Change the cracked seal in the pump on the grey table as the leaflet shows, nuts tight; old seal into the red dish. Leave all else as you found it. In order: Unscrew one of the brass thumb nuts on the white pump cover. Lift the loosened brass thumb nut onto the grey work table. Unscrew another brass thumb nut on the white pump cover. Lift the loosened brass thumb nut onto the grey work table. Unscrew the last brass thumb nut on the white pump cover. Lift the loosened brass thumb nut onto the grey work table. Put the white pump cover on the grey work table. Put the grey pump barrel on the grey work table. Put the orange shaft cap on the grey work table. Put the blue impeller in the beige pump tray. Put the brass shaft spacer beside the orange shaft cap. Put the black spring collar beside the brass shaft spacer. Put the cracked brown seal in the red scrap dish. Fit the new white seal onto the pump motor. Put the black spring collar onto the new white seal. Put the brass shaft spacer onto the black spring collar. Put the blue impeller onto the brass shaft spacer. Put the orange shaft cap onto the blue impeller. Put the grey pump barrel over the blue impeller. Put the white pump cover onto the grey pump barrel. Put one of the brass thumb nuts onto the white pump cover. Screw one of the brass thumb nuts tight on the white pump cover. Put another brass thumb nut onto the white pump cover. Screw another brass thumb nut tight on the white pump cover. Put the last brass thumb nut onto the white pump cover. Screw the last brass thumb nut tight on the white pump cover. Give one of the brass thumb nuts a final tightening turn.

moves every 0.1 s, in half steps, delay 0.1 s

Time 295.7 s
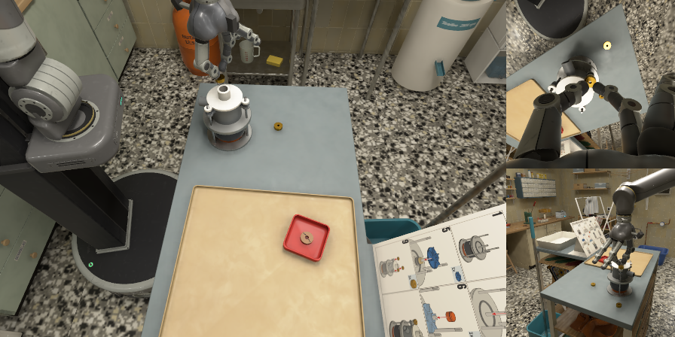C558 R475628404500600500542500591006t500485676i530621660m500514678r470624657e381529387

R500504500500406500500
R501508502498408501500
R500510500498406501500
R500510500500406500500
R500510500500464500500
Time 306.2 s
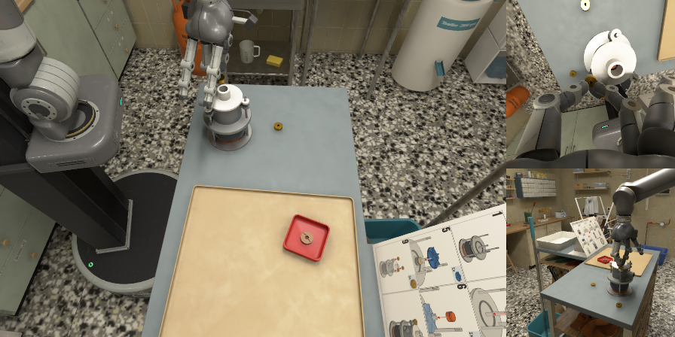C558 R475628404500600500481500402007t500485676i530621660m500514678r470624657e382530386

R500500500500404500500
R500500500500406500500
R500500500500406500500
R500500500500406500500
R500500500500406500500
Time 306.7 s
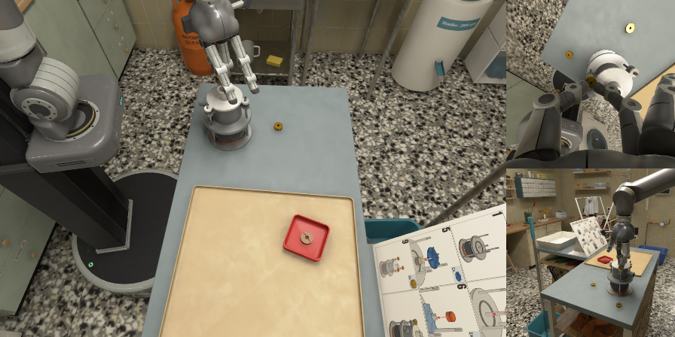C558 R475628404500600500567500426006t500485676i530621660m500514678r470624657e382530386

R500500500500406500500
R500500500500406500500
R499500498500406500500
R499500498500404500500
R500500500500404500500
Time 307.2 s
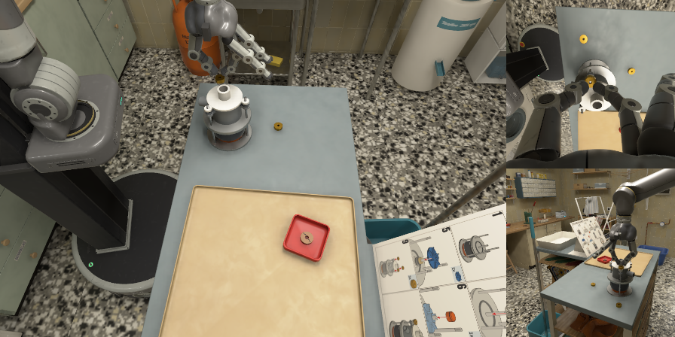C558 R475628404500600500600500500006t500485676i530621660m500514678r470624657e382530386

R500500500498406501500
R500500500498406501500
R500500500500406500500
R500500500500406500500
R500500500500406500500
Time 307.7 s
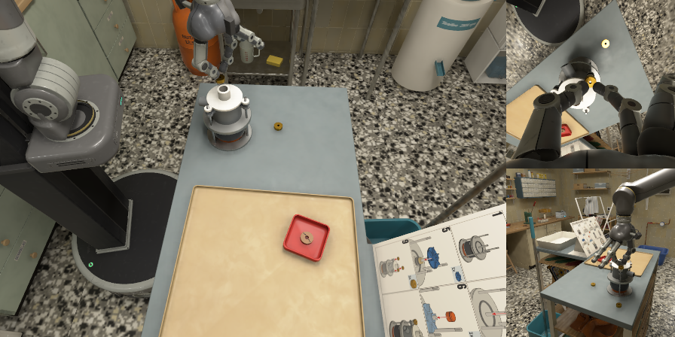C558 R475628404500600500560500580006t500485676i530621660m500514678r470624657e382530386

R500502500500406500500
R500506500500406500500
R500510500500406500500
R500512500500408500500
R500510500500462500500
